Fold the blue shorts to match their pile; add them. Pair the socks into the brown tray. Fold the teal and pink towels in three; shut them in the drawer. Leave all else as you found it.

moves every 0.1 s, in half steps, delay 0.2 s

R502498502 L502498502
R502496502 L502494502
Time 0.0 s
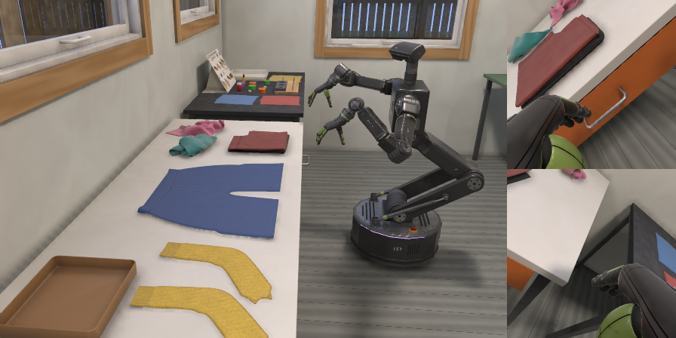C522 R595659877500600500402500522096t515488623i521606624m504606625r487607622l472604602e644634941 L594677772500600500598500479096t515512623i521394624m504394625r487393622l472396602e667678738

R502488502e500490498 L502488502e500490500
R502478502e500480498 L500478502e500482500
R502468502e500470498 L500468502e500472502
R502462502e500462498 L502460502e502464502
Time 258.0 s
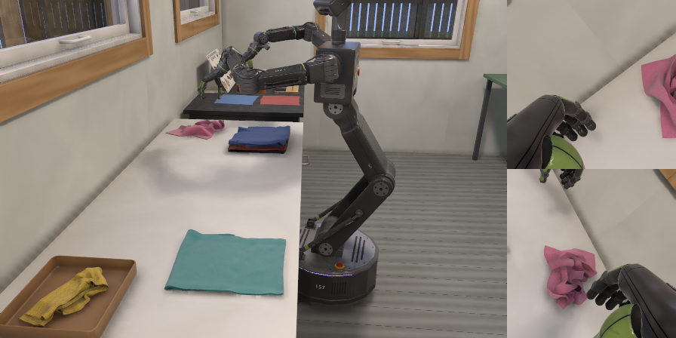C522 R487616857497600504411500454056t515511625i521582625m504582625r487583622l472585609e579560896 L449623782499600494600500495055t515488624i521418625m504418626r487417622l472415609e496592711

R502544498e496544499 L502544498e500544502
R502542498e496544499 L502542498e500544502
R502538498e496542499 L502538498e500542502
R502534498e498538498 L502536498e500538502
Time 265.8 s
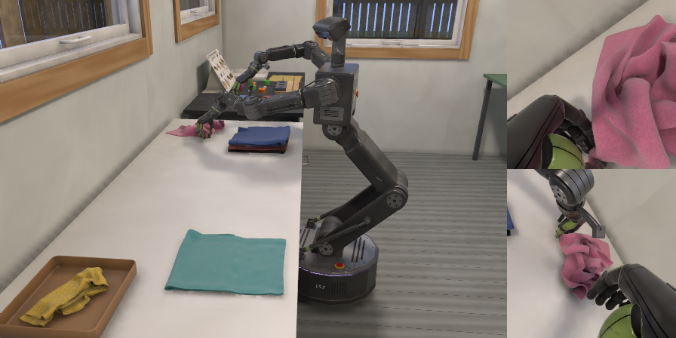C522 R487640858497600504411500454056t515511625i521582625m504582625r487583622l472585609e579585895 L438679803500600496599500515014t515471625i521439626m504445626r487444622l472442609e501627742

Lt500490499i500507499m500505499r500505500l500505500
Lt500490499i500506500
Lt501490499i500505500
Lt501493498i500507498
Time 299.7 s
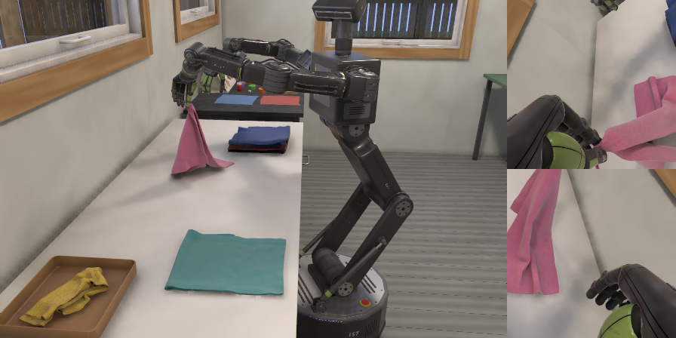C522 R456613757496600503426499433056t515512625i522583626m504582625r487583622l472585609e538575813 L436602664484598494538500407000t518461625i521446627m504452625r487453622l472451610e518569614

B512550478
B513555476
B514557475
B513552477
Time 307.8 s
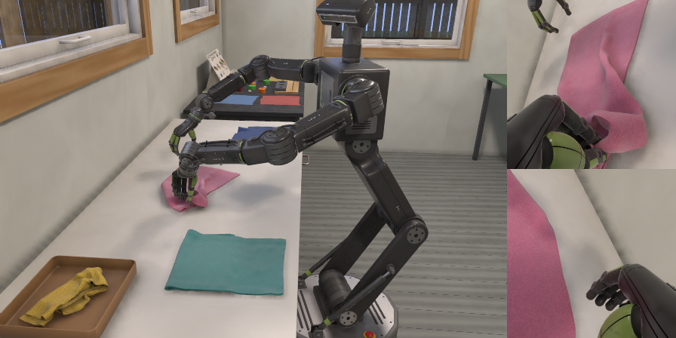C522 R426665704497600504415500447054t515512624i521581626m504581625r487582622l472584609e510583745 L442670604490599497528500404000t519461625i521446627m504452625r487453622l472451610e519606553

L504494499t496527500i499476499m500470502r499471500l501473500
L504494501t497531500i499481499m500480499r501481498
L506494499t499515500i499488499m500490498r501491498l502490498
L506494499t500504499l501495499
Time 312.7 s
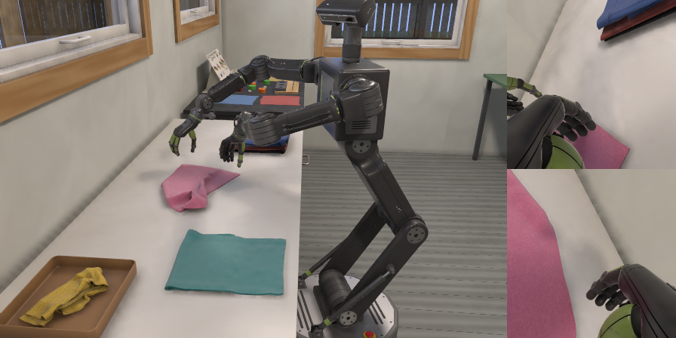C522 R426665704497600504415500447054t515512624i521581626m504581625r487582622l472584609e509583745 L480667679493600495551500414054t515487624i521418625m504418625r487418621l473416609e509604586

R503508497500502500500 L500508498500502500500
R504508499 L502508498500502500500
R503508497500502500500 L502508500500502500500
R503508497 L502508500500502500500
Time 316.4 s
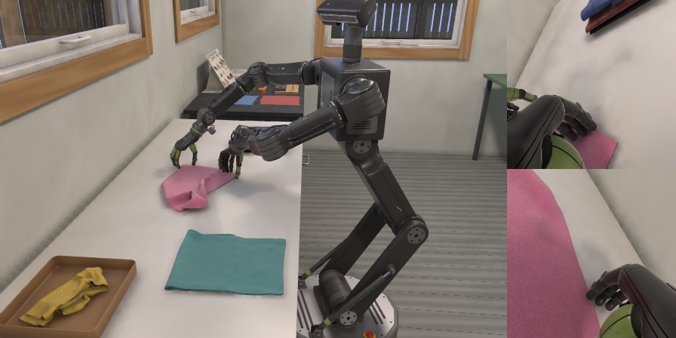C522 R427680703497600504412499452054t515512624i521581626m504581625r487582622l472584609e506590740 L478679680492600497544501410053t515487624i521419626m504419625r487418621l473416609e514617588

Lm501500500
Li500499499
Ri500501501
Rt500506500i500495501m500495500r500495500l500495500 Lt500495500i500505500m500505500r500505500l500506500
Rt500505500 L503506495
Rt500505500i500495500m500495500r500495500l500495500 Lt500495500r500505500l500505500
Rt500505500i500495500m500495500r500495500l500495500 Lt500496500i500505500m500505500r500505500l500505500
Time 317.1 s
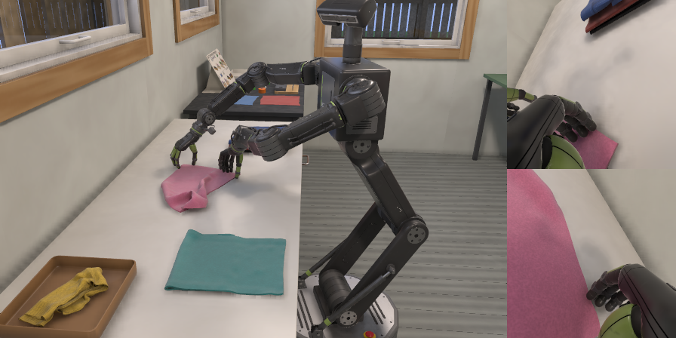C522 R427680703497600504412500452051t515513624i521580626m504578625r487579622l472581609e506590740 L478679680492600497544502410050t515485624i521420625m504421625r487421621l473420609e514617588

Ri500494500m500495500r500495500l500495500 Li500505500r500505500l500505500
Rm500495500r500495500l500495500 Lt500497500m500505500r500505500l500505500
Rt500505500i500494500m500495500r500495500l500495500 Lt500497500i501505500m500505500r500505500l500505500
R504504499t500506500i500494500m500495500r500495500l500495500 Lt500496500i501505500r500505500l500505500
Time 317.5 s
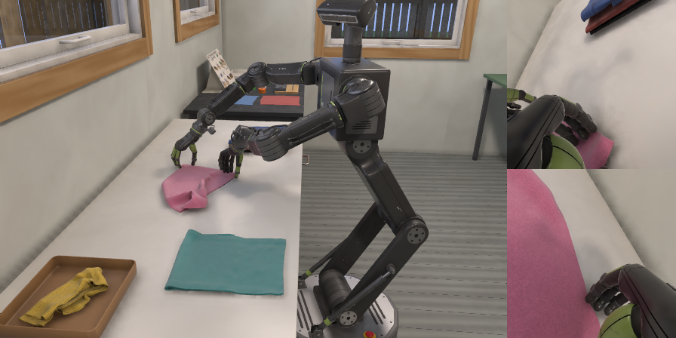C522 R427680703497600504412499452043t515515625i521575626m504572625r487573622l472574609e506590740 L478679680492600498544502410042t515481624i520423625m504425625r487427621l472426609e514617588

Ri500494500m500495500r500495500l500495500 Lt500496500i501505500m500505500r500505500l500505500
Rt499507500i500493500m500495500r500495500l500495500 Lt500496500i500506500m500505500r500505500l500505500
Rt499507500i500493500m500495500r500495500l500495500 Lt500496500m500506500r500505500l500505500
R506506501t499507500i500493500m500495500r500495500l500495500 Lt500496500i500506500m500506500r500505500l500505500
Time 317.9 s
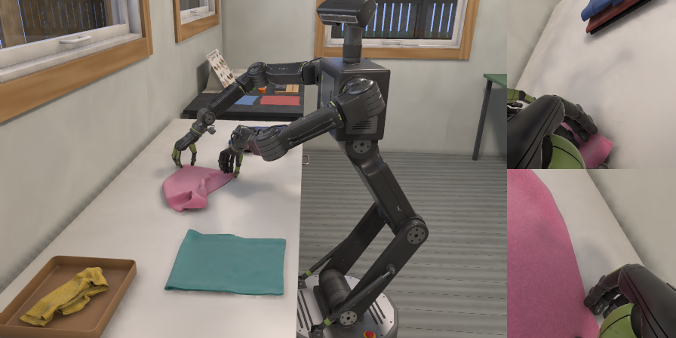C522 R426680703497600504412499452035t516518625i521569626m504566625r487566622l472568609e506590740 L478679680491600498544502410035t515477624i521425626m504428626r487433621l472433609e514617588

Rt499508499i500493499m500495499r500495500l500495500 Lt500496500i501507499m500506499r500505500l500505500
Rt499509499i500492499m500495500r500495500l500495500 Lt500496500m500506499r500505500l500505500
Rt499508499i500493499m500495500r500495500l500495500 Lt500496500i501506499m500506499r500505500l500505500
Rt498507500i500495500m500495500r500495500l501495500 Lt500496500i500505500m500505500r500505500l500505500
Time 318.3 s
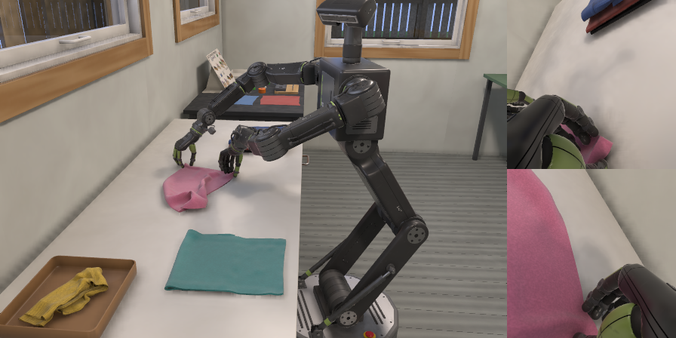C522 R427680703497600504412499452022t516523625i521561626m504559625r487560622l472561609e506590740 L478679680491600497545502410026t515472624i521430625m504432626r487440621l472439609e514617588

Rt498502500i500495500m500495500r500495500l501495500 Lt500496500m500505500r500505500l500505500
R504504499i500495500m500495500r500495500l500495500 Lt500496500i500505500m500506500r500505500l500505500
Ri500494500m500495500r500494500l500495500 Lt500496500i500506500m500502499r500505500l501505500
Rt498502499i500495499m500495500r500494500l500495500 L505510495t500495500i501506500r500505500l501505500
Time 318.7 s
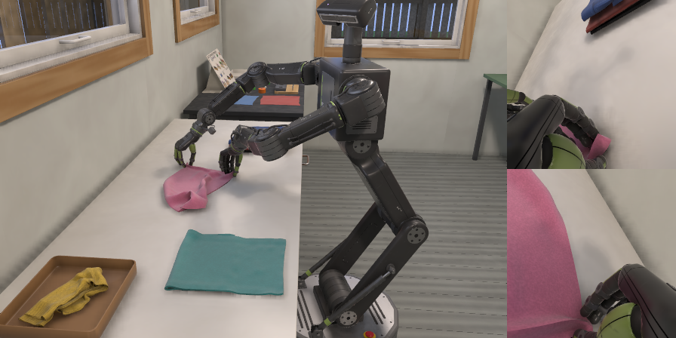C522 R427680703497600504412499452013t517526625i521554626m504553625r487554622l473555609e506590740 L478679680491600497545502410018t515467624i520432626m504435626r487446622l472446609e514617588

Rt498508499i500496499m500499500 Lt500495500i501502499r500505500
Rt500523494i499492497m500496498 L505508493t500495500
R504504501t502535487i499486493m501493495 Lt500495500
Rt503539482i498482491m501491494 L505508495t500495500i500501500m500501500
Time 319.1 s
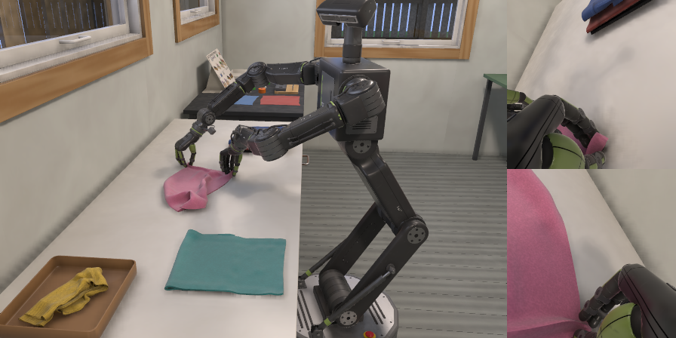C522 R427680703497600504412500452007t517527625i521549625m504549625r487547622l472549609e506590740 L478679680491600497545502410012t515462625i521433626m504436625r487452622l473451609e514617588

Lt500494500i500501500
hold
Ri498480490m499492496 Lt500494498i500503499r500493500l499496500
R502506500t502537482 Lt501483492i500511497m500506498r500488500l500487500
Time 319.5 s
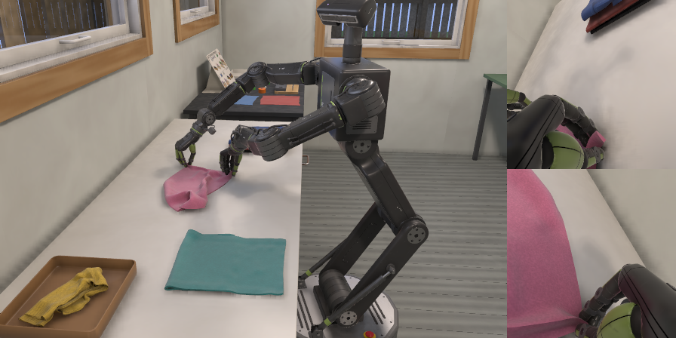C522 R427680703497600504412500452000t518532624i521549625m506546623r487547622l472549609e506590740 L478679680491600497545501410008t515457625i521432626m504435626r487453622l473451609e514617588

Lt503472485i500517495m500510497
R504504499t502538482m501494497 Lt504470481i500521493m500511495
Ri497479490 Lt504472483
Rt502538482 L505508495
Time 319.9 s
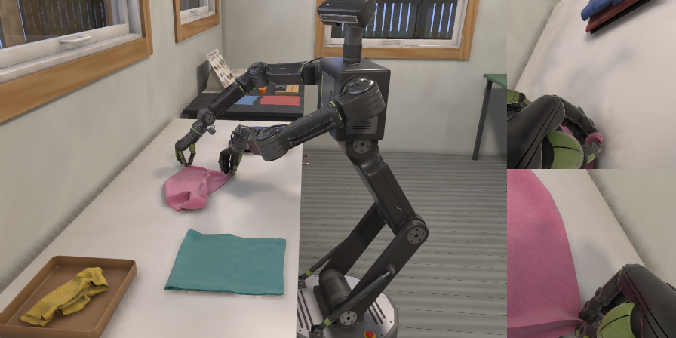C522 R427680703497600504412500452000t518532624i521549625m504543622r487547622l472549609e506590740 L478679680491600497545501410000t516450622i521433625m504436625r487442622l473440609e514617588

Rm500494497 Lm501511496
Rt502539481i497479489
hold
hold
hold
Rt502538482
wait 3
R502504500 L505510497
hold
hold
L505508495
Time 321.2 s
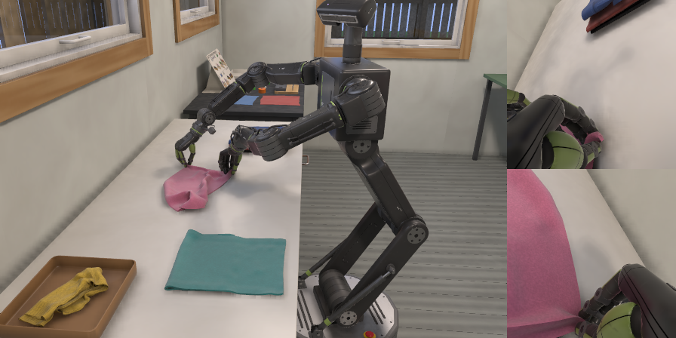C522 R427680703497600504412500452000t519534624i521550626m505543623r487547622l472549609e506590740 L478679680491600497545501411000t516450622i521434625m504436625r487441622l473438609e514617588

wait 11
R504496499 L507502494
R504488499502500500500 L507494494
R504482499 L505490497498500498500
R506478499 L503484497498500498500
R506476499 L504480499
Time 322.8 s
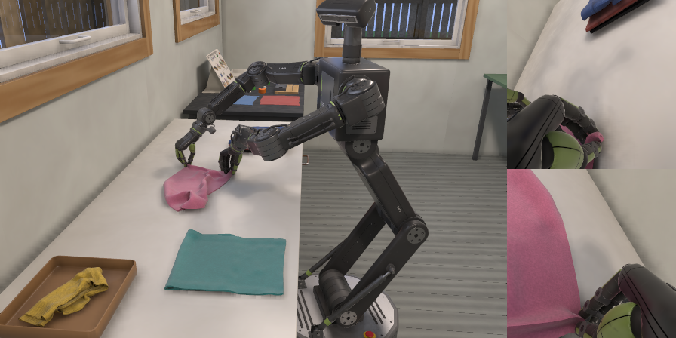C522 R427679703498600505412500452000t519534624i521550626m505543623r487547622l472549609e507589740 L478678680492600497545501410000t516450622i522434625m505436625r487441622l473438609e514617588

R505476497 L504480499498500500500
R505470495 L502472498
R505462495e509490512 L500462498
R505458495 L500458498
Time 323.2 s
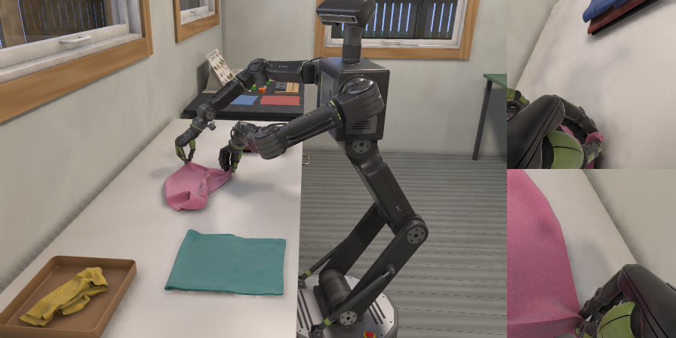C522 R427675703497600505412500452000t519534624i521551626m505543623r487547622l472549609e507586742 L478675679492600495545499411000t517450622i522434625m505436625r487441622l473438609e513615588

R505460495 L500460500
R505474495 L502476500
R503488497 L502490498
hold
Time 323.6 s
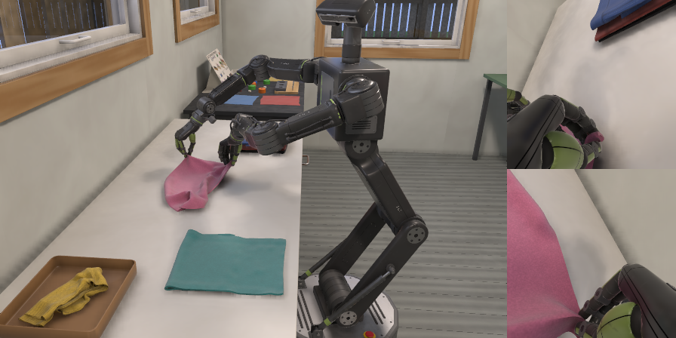C522 R428667703498600505412500452000t519534624i521551626m505543623r487547622l472549609e509582744 L478667680492600495545499411000t517450622i522434625m505436625r487441622l473438609e512611587

hold
hold
hold
hold
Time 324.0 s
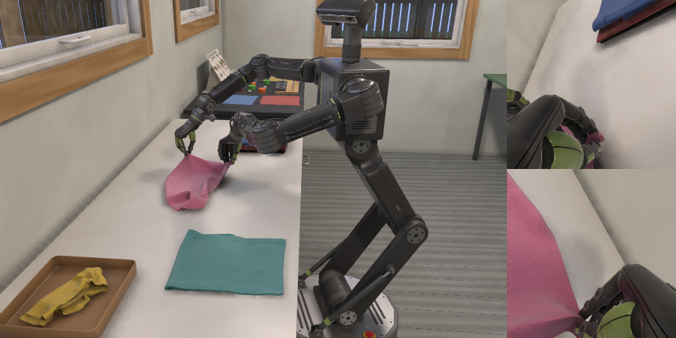C522 R428666703498600505412500452000t519534624i521551626m505543623r487547622l472549609e509582745 L478666679493600495545499411000t517450622i522434625m505436625r487441622l473438609e511610587

R506472490500502500500 L501472487500502500500
R507446484500504500500 L500444473500504500500
R506434480500506500500 L501432467502504500500e489462468
R508436480500506500500 L501436469e491462469
R508438482500504500500 L499436469500504500500
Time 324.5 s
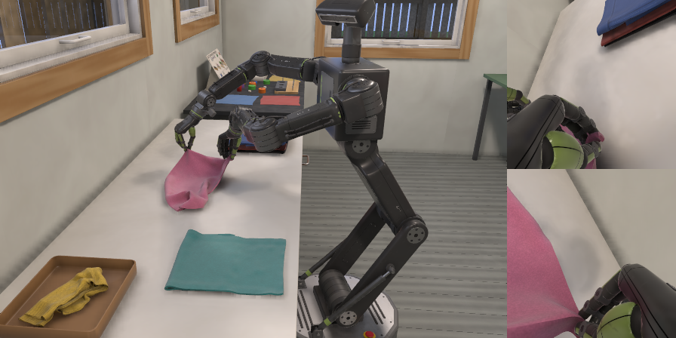C522 R428659701498600505411500454000t518534624i521551626m505543623r487547622l472549609e510579745 L477659676492600495543499410000t517450622i522434625m505436625r487441622l473438609e510608584

R509440484500504500500 L499436469500504500500
R506438482500504500500 L499434469500504500500
R508436480500504500500e503470497 L501434469500504500500
R517436478500506500500e506466499 L504436462500504500500
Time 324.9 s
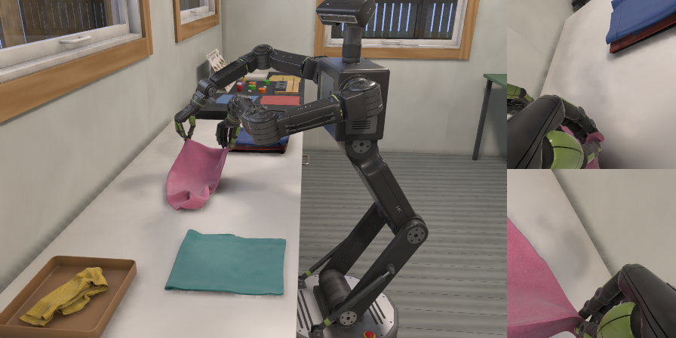C522 R429646697498600505410500457000t518534624i521551626m505543623r487547622l472549609e511572747 L477645670492600496541500409000t517450622i522434625m505436625r487441622l473438609e509600576

R528436477500508500500e511464502 L506436454500506500500
R532436476500508500500e513466503 L507436451500506500500
R532436476500508500500e513468503 L507436451500506498500
R532436476500506498500e510470500 L507438451500506498500
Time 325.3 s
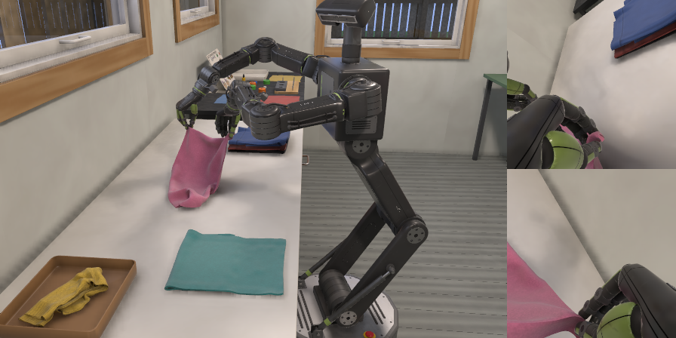C522 R433632693498600505408500462000t518534624i521551626m505543623r487547622l472549609e513564747 L477631661491600497537500407000t517450622i522434625m505436625r487441622l473438609e509593568

R532436476500506498500e510470498 L505438452500506500500
R532436476500508500500e509470496 L505438452500506500500
R532436476500508500500e509470496 L507436451500508500500
R532436476500506500500e508470492 L507436451500508500500
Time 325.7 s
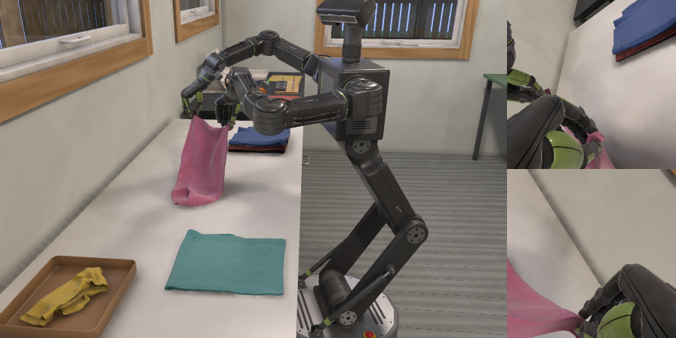C522 R439619688498600505406500467000t518534624i521550626m505543623r487547622l472549609e517557748 L479618651491600497533500406000t517450622i522434625m505436625r487441622l473438609e512586559

R532438476502506500500 L507438451500506498500
R539442475502506498500 L510442453500506498500
R545444473500506498500 L515444456
R549446472500506500500 L519446457498504500500
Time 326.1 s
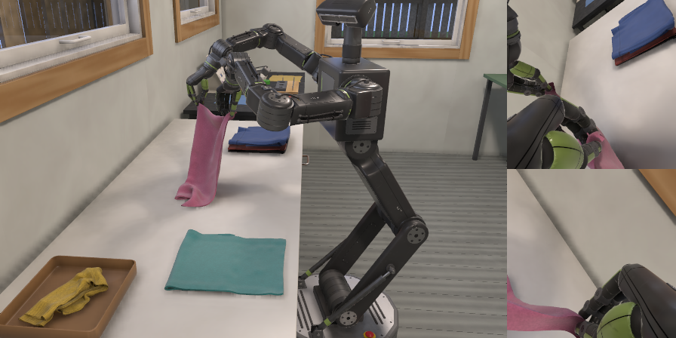C522 R446605684498600505404500472000t518534624i521550626m505543623r487547622l472549609e520551747 L480604640492600498528500404000t517450622i522434625m505436625r487441622l473438609e515580552

R551446472500506500500 L519446457498506500500
R551446472500506500500e514464489 L519446459500506500500
R549446472500506500500 L519446459500506500500
R549444472500506500500 L519446457500506500500
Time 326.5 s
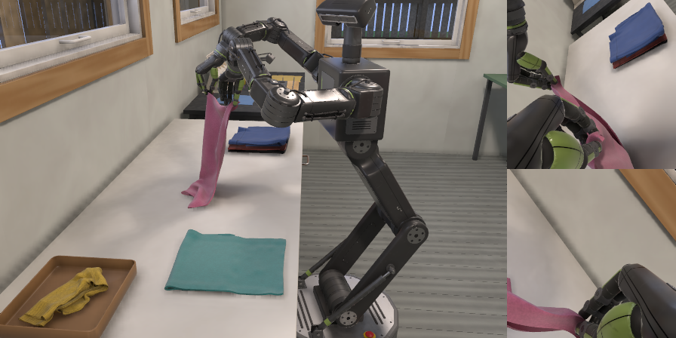C522 R456594678499600505403500477000t518534624i521550626m505543623r487547622l472549609e523545747 L484593631491600498524500403000t517450622i522434625m505436625r487441622l473438609e518576546

R550446474500506498500 L517448457500506498500
R550446474500506498500 L517446457500506498500
R550446474500506500500 L519446459e517476484
R552450476502506500500 L523450464500504500500e519472483
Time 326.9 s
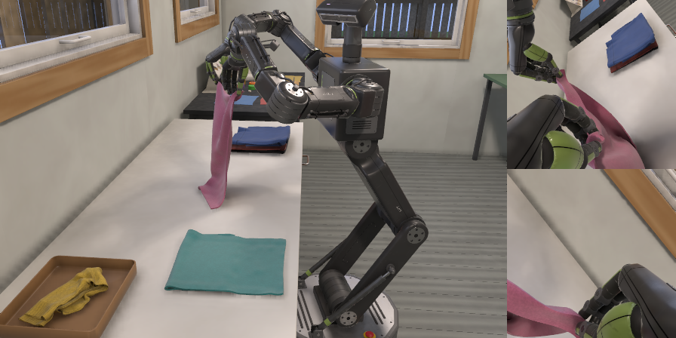C522 R467582672499600505402500481000t518534624i521550626m505543623r487547622l472549609e526537745 L487581622491600499520500402000t517450622i522434625m505436625r487441622l473438609e522572542

R554454477502506500500 L526454471e514478489
R553458480500504500500 L527456475500502500500e512482491
R553460480500504498500 L527458475498502500500
R553458482500504498500e523470483 L527458475
